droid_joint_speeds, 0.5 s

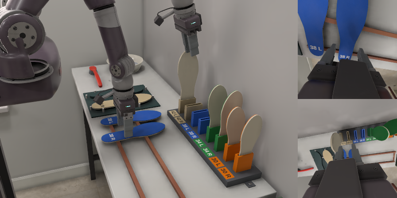R joints -11 34 13 78 -4 40 14, 581 -95 293, 26 1 -97, 0 -100 -1, 28. L joints -48 52 28 83 0 17 49, 333 -111 46, 0 0 -100, 2 -100 0, 71. Torso joints 803. Base. Camera 118 -947 598, 30 84 -46, 94 -34 0

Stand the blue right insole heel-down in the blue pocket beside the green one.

[0.00, 0.00, 0.00, 0.00, 0.00, 0.00, 0.00, 0.70, 0.01, 0.09, 0.01, -0.06, 0.00, -0.04, -0.01, 0.25, 0.000, 0.000, 0.000, 0.000]
